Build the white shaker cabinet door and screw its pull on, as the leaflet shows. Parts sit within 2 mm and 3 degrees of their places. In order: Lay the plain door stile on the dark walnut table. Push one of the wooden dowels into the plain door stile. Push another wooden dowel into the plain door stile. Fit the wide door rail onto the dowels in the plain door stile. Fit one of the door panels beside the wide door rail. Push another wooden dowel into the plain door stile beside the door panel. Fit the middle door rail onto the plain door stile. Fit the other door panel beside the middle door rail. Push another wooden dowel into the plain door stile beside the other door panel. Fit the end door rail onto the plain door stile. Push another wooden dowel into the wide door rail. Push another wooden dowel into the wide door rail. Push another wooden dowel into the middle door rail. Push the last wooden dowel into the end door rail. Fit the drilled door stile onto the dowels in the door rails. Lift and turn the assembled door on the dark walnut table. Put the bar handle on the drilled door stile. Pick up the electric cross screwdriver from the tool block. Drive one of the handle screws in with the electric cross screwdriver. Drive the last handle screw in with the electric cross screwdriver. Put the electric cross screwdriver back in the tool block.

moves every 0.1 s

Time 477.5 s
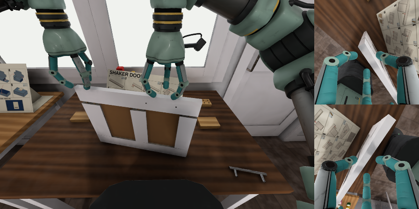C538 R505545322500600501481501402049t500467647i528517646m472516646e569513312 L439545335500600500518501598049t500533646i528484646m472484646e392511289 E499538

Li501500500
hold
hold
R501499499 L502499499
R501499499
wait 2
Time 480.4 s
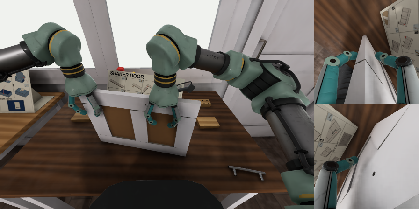C538 R505576324499600502481502402045t500469647i527515647m473515647e572538323 L436576338501600502518498598045t500531646i527485647m473485647e383533294 E499538

L501524500
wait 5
L500524501
L500525501
hold
L500525500
hold
hold
hold
hold
R502514501498500500500
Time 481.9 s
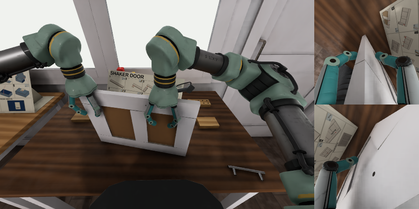C538 R505576325499600502481502402046t500469647i527515647m473515647e572539323 L436576338502600503518497598045t500531646i527485647m473485647e382534295 E499538

R500507501
R489501502499500500500
R476496505
R460496508 L500525499
R448497510
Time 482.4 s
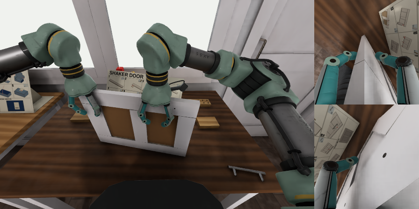C538 R497575325499600501481501402046t500469647i527515647m473515647e566537323 L436576338502600503518497598045t500531646i527485647m473485647e382533293 E499538

R443498511
R442499512499500500500
R444500512
R448501512
R460503509
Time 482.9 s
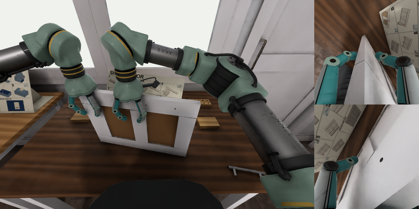C538 R476575329500600500481500402046t500469647i527515647m473515647e545534322 L436576338502600503518497598045t500531646i527485647m473485647e382533293 E499538

R474507506
R487509504
R495511502
R497514501
R498517501
